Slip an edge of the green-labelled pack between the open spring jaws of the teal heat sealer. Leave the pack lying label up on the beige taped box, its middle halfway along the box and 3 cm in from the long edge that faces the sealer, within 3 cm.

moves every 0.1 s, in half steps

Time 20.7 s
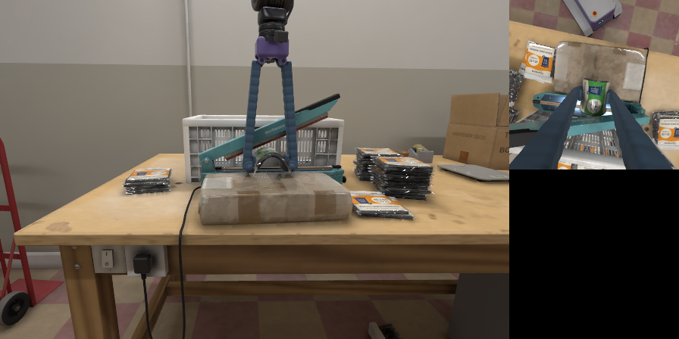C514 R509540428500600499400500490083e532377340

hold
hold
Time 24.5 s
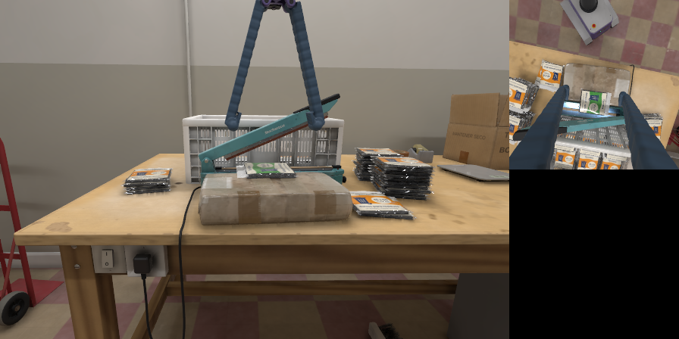C514 R510513412500600500400500490172e535351323

done
